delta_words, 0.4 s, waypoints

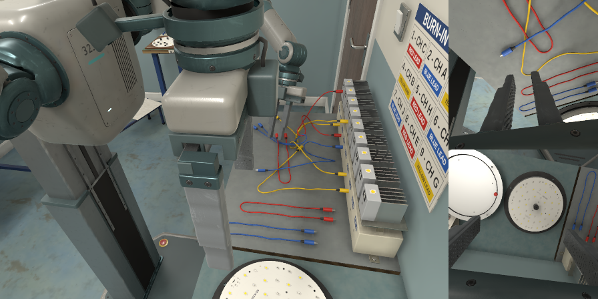R -13 246 215, 0 100 0, 21 0 98, 128. L 118 574 778, -23 89 -38, 85 0 -53, 25. Base. Camera 720, -6 62 78, 100 9 0

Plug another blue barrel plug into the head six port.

R right 0 L left 39 down 55 near 13 tipaway 1 cw 45 tipright 1 B500500500
